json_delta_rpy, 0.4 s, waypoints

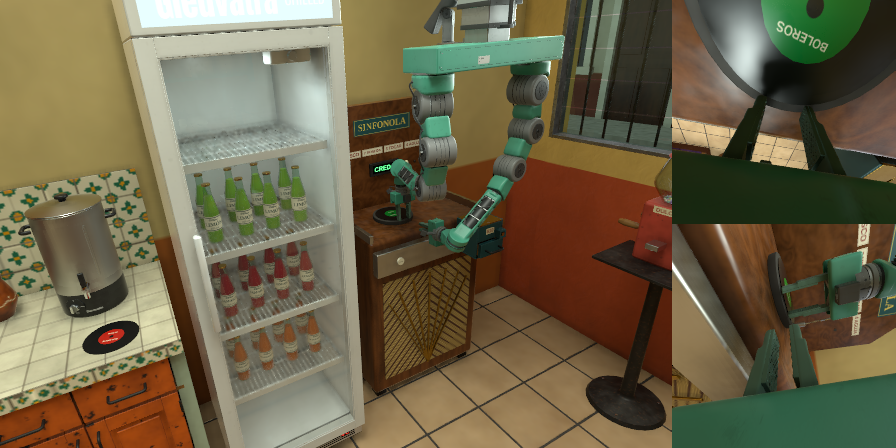R 210 116 958, 99 -1 -10, 10 -1 99, 16. L 338 113 950, -7 0 -100, -1 -100 0, 44. Base. Camera -1188 1220 1760, 82 -40 -40, -46 -88 -7

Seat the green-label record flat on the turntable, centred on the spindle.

{"right": {"position": {"x": -0.2, "y": 0.0, "z": 0.0}}, "left": {"position": {"x": -1.3, "y": -0.4, "z": -1.4}, "rotation": {"roll": 0.0, "pitch": -0.1, "yaw": 0.0}}}
